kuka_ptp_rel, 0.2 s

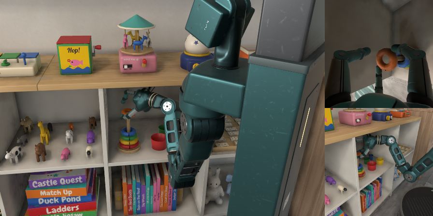R joints 42 22 122 52 -59 152, 567 -225 631, 83 1 -56, -56 -1 -83, 61, tips 0 -31 149, 37 21 152, -37 21 152. Torso joints 179. Camera -266 679 1208, 52 -74 -42, -81 -59 2

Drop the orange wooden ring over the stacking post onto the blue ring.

PTP_REL {A1 -0.10, A2 -0.15, A3 -0.23, A4 -0.05, A5 0.07, A6 -0.30}
GRIP(46.1)
